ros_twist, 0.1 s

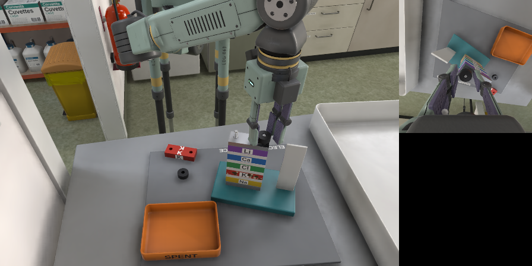R 749 179 186, 0 0 -100, 35 -94 0, 34. Base. Camera 1163 66 559, -74 -2 -67, -1 100 -2

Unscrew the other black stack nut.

twist: {linear: {x: -0.001, y: 0.001, z: 0.004}, angular: {x: 0.00, y: 0.00, z: -2.04}}
gripper: {position: 0.034}
cmd_vel: {linear: {x: 0.000, y: 0.000}, angular: {z: 0.00}}
